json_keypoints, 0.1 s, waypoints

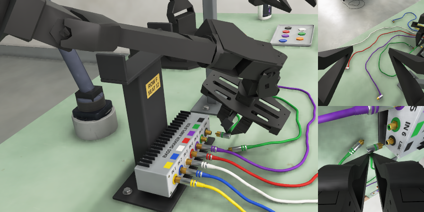R 321 -12 52, -33 41 -85, -90 12 41, 6. L 412 274 214, 56 -57 -61, -71 -70 0, 66. Camera 458 -606 428, -38 80 -46, 92 38 -10
{"right": {"points": [359.8, -60.9, 154.1, 332.3, -13.3, 46.7, 309.0, -10.1, 57.2]}, "left": {"points": [345.3, 341.8, 287.3, 381.6, 243.6, 214.5, 442.7, 304.2, 214.2]}}

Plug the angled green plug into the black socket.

{"right": {"points": [355.8, -60.6, 153.8, 326.3, -12.6, 47.3, 306.9, -10.0, 56.0]}, "left": {"points": [345.2, 341.9, 287.2, 381.5, 243.5, 214.7, 442.5, 304.2, 214.0]}}
